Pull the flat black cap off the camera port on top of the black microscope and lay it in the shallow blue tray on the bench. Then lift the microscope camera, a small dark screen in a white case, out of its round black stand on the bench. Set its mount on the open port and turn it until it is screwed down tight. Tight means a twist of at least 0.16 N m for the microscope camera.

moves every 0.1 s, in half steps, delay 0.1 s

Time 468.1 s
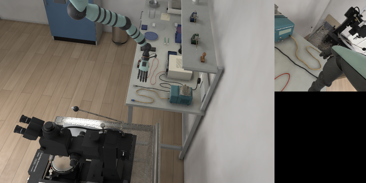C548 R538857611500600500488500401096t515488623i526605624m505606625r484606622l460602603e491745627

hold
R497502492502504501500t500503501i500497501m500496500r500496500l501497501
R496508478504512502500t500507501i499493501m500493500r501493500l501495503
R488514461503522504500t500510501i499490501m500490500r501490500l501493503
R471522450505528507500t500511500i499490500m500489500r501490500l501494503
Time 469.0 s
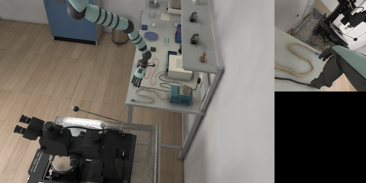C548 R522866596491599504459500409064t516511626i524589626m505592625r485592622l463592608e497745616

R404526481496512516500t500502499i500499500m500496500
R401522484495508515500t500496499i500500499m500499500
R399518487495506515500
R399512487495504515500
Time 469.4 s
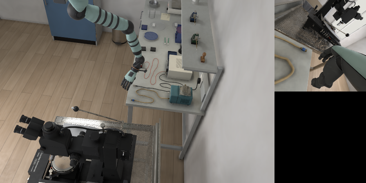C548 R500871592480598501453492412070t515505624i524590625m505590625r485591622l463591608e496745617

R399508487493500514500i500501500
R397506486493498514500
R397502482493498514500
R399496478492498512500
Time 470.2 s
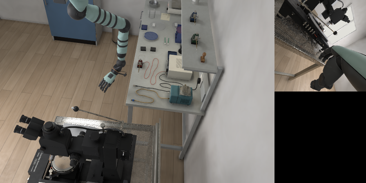C548 R454869582463592489459473413073t515503624i525591625m505591625r485591622l463591608e489749626

R407474462490494511500
R411470460490494511500
R415468455490494511500
R416464453488492510500
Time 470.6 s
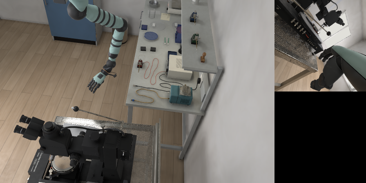C548 R434863573457588480466464413073t515503624i524591625m505591625r485591622l463591608e484751631

R421458447489492508500
R426454447489492508500
R430452443489492508500
R434448440489492508500
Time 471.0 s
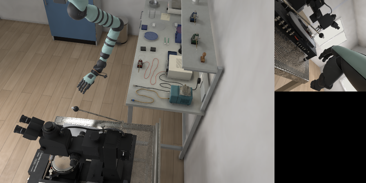C548 R417853560453583470474455415073t515503624i524591625m505591625r485591622l463591608e476755636

R440444436488492505500
R445442436488490505500
R451440433488490505500
R458436432487490503500
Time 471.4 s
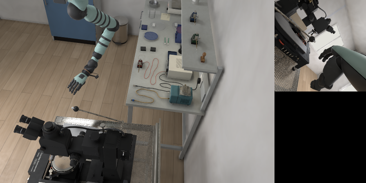C548 R405840545453578460482447417073t515503624i524591625m505591625r485591622l463591608e468759639

R463432432487492503500
R467430432487490503500
R476430428488490501500
R479428431488490501500
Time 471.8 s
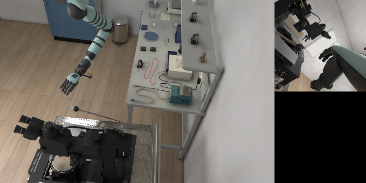C548 R397824530455574450488439421073t515503624i524591625m505591625r485591622l463591608e459764640

R488424429487490498500
R491424433489488499500
R499422430489488499500e444530492
R503422432488488496500e433532491
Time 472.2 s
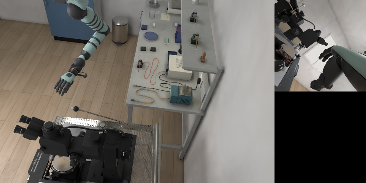C548 R396807514461570440494433426073t515503624i524591625m505591625r485591622l463591608e448771638

R510422431489488495500e432534484
R515424434491488496500
R522424433492488494500
R524426434493488492500
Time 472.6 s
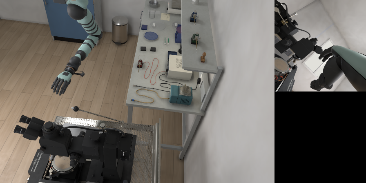C548 R400790498469567432498428430073t515503624i524591625m505591625r485591622l463591608e435778632

R530428432496486491500
R535432430498486490500
R539436426501488489500
R541442422504488488500
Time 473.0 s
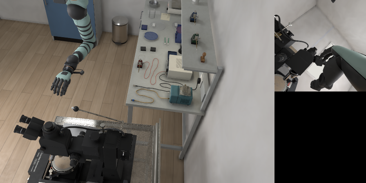C548 R408775483481568429499427431073t515503624i524591625m505591625r485591622l463591608e426788615

R539450417508488488500
R537458413513490488500
R531466406517492488500
R525470401521494490500
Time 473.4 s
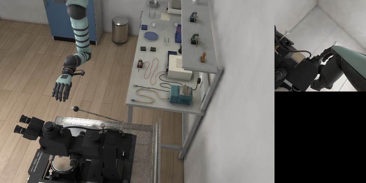C548 R416766463493575435498434425073t515503624i524591625m505591625r485591622l463591608e421793585

R516472401524496492500
R506474407528500494500
R493474416527502496500
R489474425526502497500
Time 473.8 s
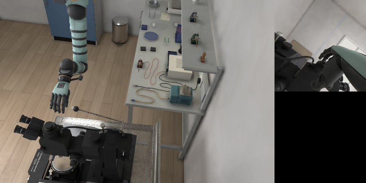C548 R418760443498587451496451413073t515503624i524591625m505591625r485591622l463591608e420787551

R478474433526504497500
R471472436526506497500
R463468444526506497500
R460464451525506499500
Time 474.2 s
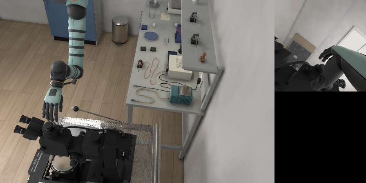C548 R412754430498595469492469405073t515503624i524591625m505591625r485591622l463591608e416774527

R463466461522506500500
R468472475518504500500
R482482487510502498500
hold
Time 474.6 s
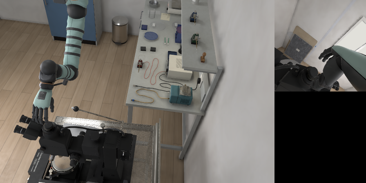C548 R406748424498598483489482402073t515503624i524591625m505591625r485591622l463591608e413763515

R498500499
hold
Rt500502500i500499500
R499508497504500500500t500506500i500496500m500496500r500496500l501497501
R498518490509500500500t500507500i499495500m500495500r500495500l501496501
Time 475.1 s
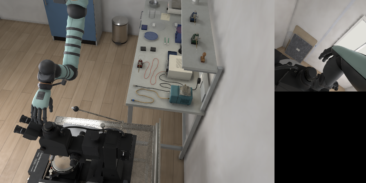C548 R406749424498599483489483402072t515504624i524590625m505591625r485591622l463591608e413763515

R496530485514502498500t500506500i499494500m500495500r500495500l501496501
R495540484519502498500t500504500i499495500m500495500r500495500l501495500
R496542487517500497500t500505500i500497500m500499500r500495500l501496500
R498538490513500497500t500517499i499492500m500496500r500497500
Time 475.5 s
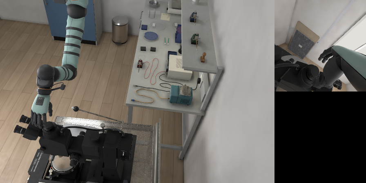C548 R405756421499600495488495401058t515511624i524583625m505584625r486584622l464584610e412760513

R500530496507500499500t500501500i500499500m500499500
R499520497t500496500m500498500
R500514500502500501500t500492501
Rt500496500
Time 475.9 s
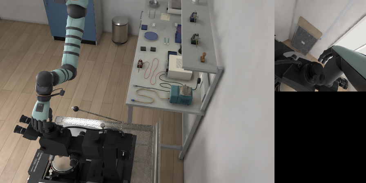C548 R405762420500600500488500401053t515514624i524581625m505582625r486582622l464583610e412760513

hold
hold
Rt500502500i500498500m500498500r500498500l500499500
Rt500506500i499494500m500494500r501494500l501496500
Rt500509500i499491500m500491500r501491500l502493500
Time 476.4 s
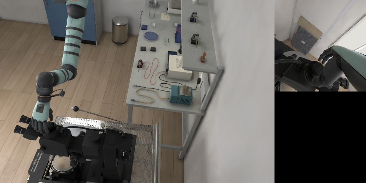C548 R405762420500600500488500401054t515512624i524581625m505581625r486581622l465582610e412760513

Rt500511500i499490500m500490500r501490500l502490500
Rt500511500i499490500m500489500r501490500l502490500
Rt500498500i500495500m500495500r500495500l502491500
Rt500501500i500499500m500498499r500495500l501497500
